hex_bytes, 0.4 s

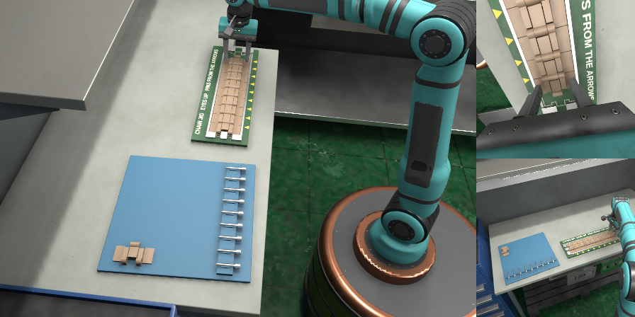R 37 856 1226, 0 100 0, -100 0 10, 54. Camera 896, 4 73 68, 100 -5 0

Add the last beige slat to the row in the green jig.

BF78D5779800800800821
